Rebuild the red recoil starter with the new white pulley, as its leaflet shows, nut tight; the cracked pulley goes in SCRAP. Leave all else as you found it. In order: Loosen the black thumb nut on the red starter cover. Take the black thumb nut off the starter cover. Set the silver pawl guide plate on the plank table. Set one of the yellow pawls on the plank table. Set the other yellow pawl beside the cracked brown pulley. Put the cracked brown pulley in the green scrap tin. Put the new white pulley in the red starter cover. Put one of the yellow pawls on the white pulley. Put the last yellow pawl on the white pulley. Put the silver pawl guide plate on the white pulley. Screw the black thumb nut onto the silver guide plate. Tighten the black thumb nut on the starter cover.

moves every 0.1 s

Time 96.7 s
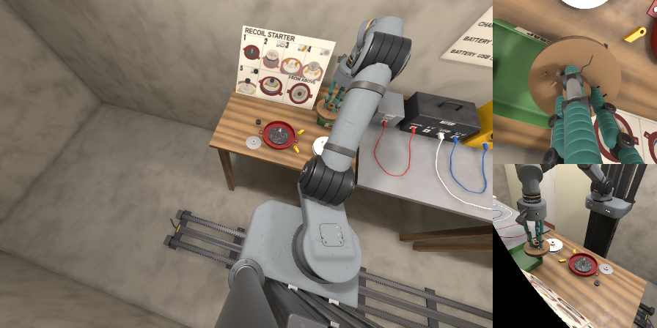C565 R599657396500600499432499426033e574567344

R549505518501511499500
R546511517501510500500
R533519512501510500500
R518525507501509499500
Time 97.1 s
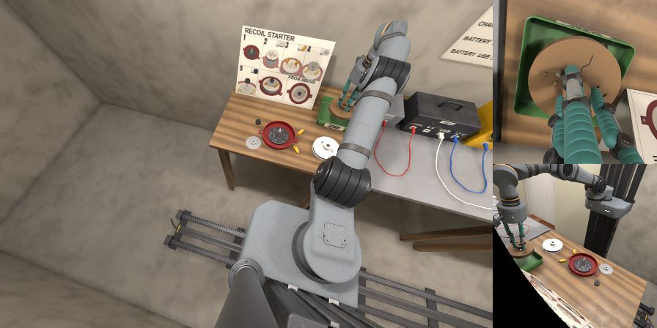C565 R615663401499600498421498438033e588584350

R506516505502506499500
R500504503
hold
hold
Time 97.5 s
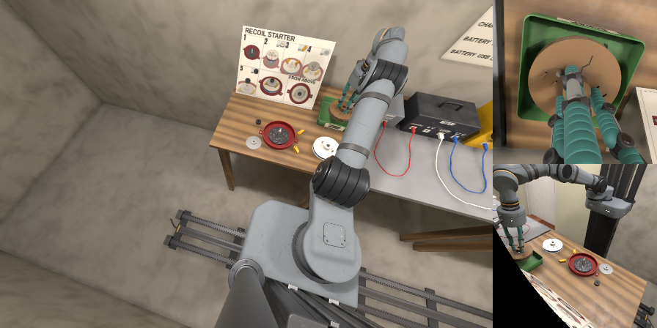C565 R616666402500600500419500441033e590586350

R500506504
R499513508
R499520506
R500524503
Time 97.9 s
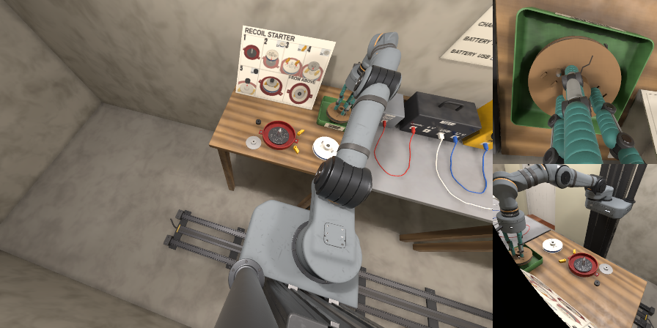C565 R616673404500600499419500441033e590592352

R500521501
R500516500
R500510500
R500505500500500500511
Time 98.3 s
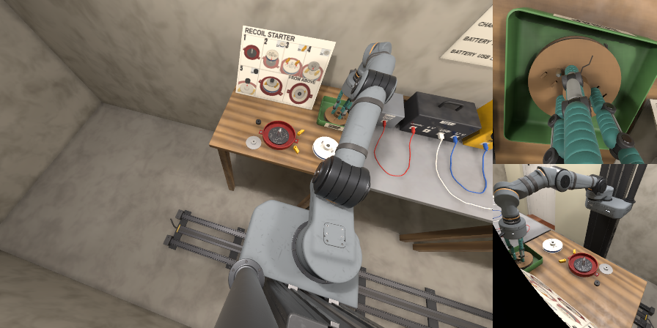C565 R616679404500600500419500441033e590595353

hold
hold
hold
R499502501
